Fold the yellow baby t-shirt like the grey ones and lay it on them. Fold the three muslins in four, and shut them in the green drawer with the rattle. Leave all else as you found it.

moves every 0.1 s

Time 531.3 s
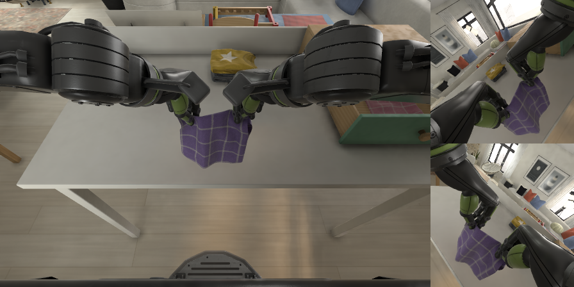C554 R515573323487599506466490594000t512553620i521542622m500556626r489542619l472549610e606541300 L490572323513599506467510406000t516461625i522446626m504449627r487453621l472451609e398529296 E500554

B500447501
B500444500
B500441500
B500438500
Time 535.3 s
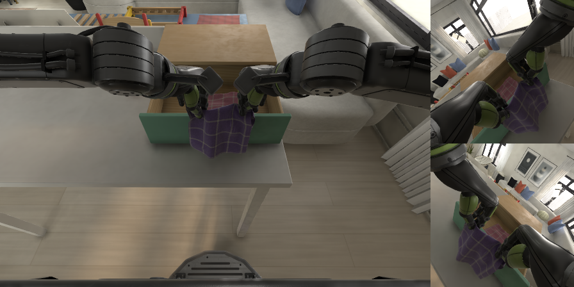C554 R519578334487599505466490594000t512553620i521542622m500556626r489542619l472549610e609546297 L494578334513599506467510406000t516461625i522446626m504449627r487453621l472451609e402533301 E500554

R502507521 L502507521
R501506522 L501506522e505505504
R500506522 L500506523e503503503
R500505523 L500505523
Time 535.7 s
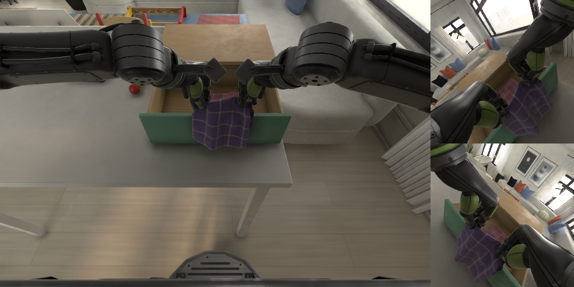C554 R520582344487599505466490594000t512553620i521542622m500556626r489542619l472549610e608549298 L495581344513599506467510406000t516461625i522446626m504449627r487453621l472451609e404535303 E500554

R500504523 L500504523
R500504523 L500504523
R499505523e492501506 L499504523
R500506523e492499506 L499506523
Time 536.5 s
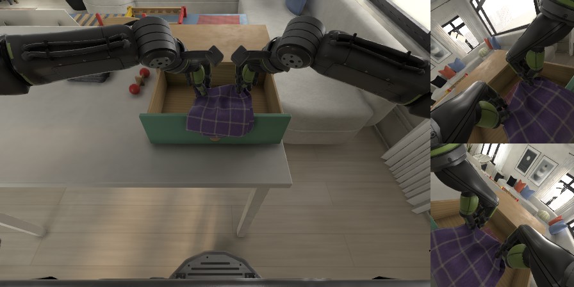C554 R520589364487599505466490594000t512553620i521542622m500556626r489542619l472549610e602552302 L495588364513599506467510406000t516461625i522446626m504449627r487453621l472451609e410540307 E500554

R500513519 L500513520
R499515518 L499514519
R499515518 L500514518
R500515518 L500515517e510508505
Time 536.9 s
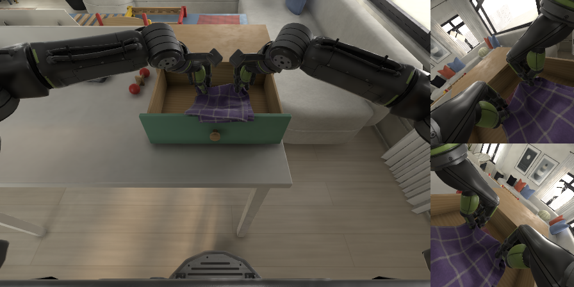C554 R520595373487599506466490594000t512553620i521542622m500556626r489542619l472549610e598555305 L495594373513599506467510406000t516461625i522446626m504449627r487453621l472451609e413545309 E500554

R500515517 L500515517e512506506
R500515517 L499516517
R500516517 L500515517501500500500
R500516517 L500516517
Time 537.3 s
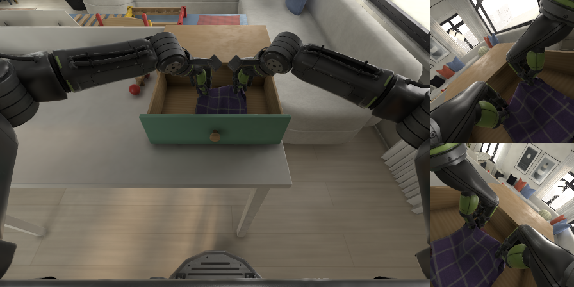C554 R520603381487599506466490594000t512553620i521542622m500556626r489542619l472549610e594559306 L495602381513599506467510406000t516461625i522446626m504449627r487453621l472451609e418548311 E500554

R500514517 L500514517
R500511513 L499511514
R500508509 L499507509
R499503504 L500503504
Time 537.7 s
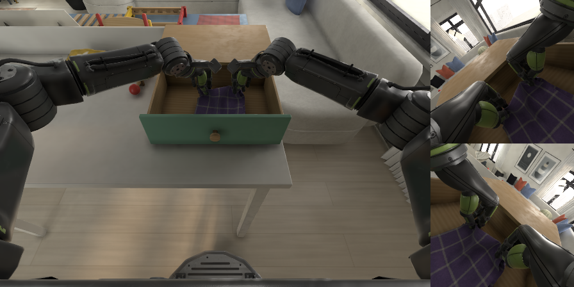C554 R520609387487599506466490594000t512553620i521542622m500556626r489542619l472549610e590562308 L495608388513599506467510406000t516461625i522446626m504449627r487453621l472451609e422552312 E500554

hold
hold
hold
R500500501 L500500500
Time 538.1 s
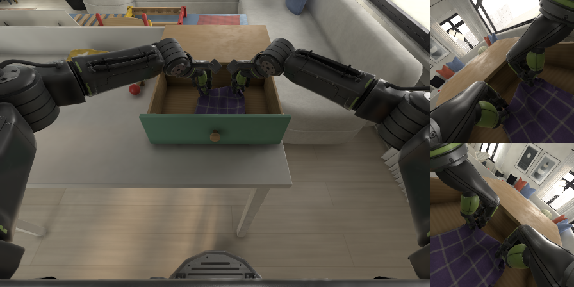C554 R520609388487599506466490594000t512553620i521542622m500556626r489542619l472549610e589562308 L495608388513599507467511406000t516461625i522446626m504449627r487453621l472451609e422552312 E500554

R500502502 L499502501
R500504503 L499504503
R500505504 L499505504
R499505505 L500505504
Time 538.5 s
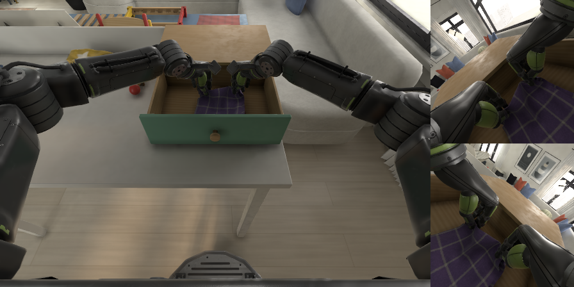C554 R521610389487599506466490594000t512553620i521542622m500556626r489542619l472549610e588563309 L495610390513599506467510406000t516461625i522446626m504449627r487453621l472451609e424554312 E500554

R499505504 L500505504
R500504503 L500504503
R500502502 L499502502
R500500501501501500500
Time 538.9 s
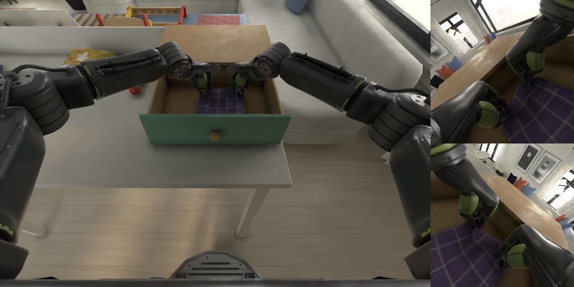C554 R520613392487599506466490594000t512553620i521542622m500556626r489542619l472549610e586564309 L495612392513599506467510406000t516461625i522446626m504449627r487453621l472451609e425555313 E500554

L500499499
hold
hold
R499499498499500500500t509530479i497483490l500501500 Lt505455473
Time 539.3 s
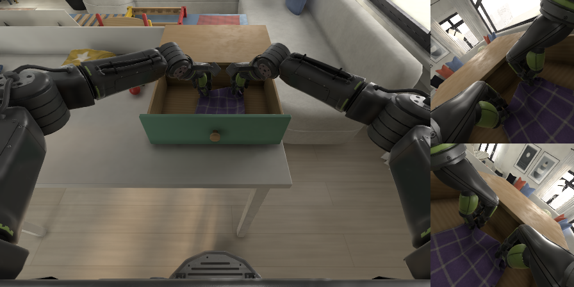C554 R520613392487599507467489594000t512553620i521542622m500556626r489542619l472549610e586564309 L495612392513599506467511406000t516461625i522446626m504449627r487453621l472451609e425555313 E500554

Rt507518489i499493496m504491495r499507502l499505500 Lt503468484i498518492m501508494r499494501l499494501
R499499499501499500500t504491501i501514503m503503498r498518503l498515501 L499499499501500499500t500495496i499495499m500490499r500488501l498486501
R500498500502499501500t503471504i502524503m504513499r498528503l499521500 L499499500502500499500t499515500i501489499m500483499r499479501l500480500
R500498501503500501500t504465505i501525503m503514498r500519501l500516500 L500499502503500499500t499520501i503484499m500485499r500485500l501481499
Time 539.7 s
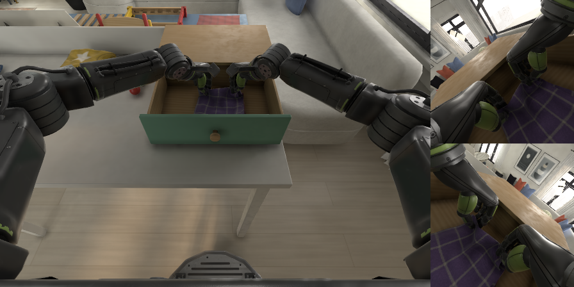C554 R520613392486599508466488593005t512540622i521555624m503565625r487564622l471566610e586564309 L495612392514599508467513406014t515466624i520439625m504437626r487436622l471434610e425556313 E500554

R500498503504500501500t506465505i501520503m502512499 L500498503504500499500t499520501i502485499m500486499r501491499l502489499
R500498504505500501500t502486501i500511500m501505500r501505499l501506499 L500497504504500499500t500508500i501492500m500493499r501494499l501494499
R500497505505500502500t500499500 L499496504505500498500m500497500
R500496505504500502500m500499500r500503500 L499496504505500498500t500499500i500501500
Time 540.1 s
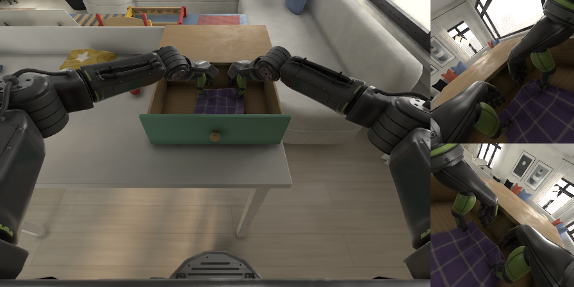C554 R520613394484598514466482592039t516518624i521571625m504573625r488571621l472574609e587565308 L495612395516598514468518407037t515479624i521427625m504428625r488429621l472426609e424557312 E500554

R501495505504500502500t499503500m500499500 L499496505504500498500
R500492504505500502500 L500493504504500499500
R500487504505500501500 L499488504505500499500e498495500
R501479502r499504500e503490502 L499480502r499496501
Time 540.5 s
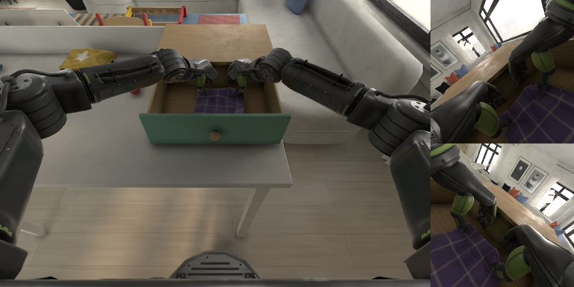C554 R520611396482597519467476591036t515521624i521572625m505571625r488568621l472574609e588566308 L495610396518596520468525408034t515478624i521428625m504430625r488433621l472425609e423556312 E500554

R501469498r499506500e505483502 L497469499r499494501
R500458494501500500500m499502501r499508500 L494458494500500500500r499492501
R500452490499500499500m499504501r499510501 L491453490498500501500m500495500r499490500
R500462480494500497500r500503500 L490462480494501503500m500498500r500497500
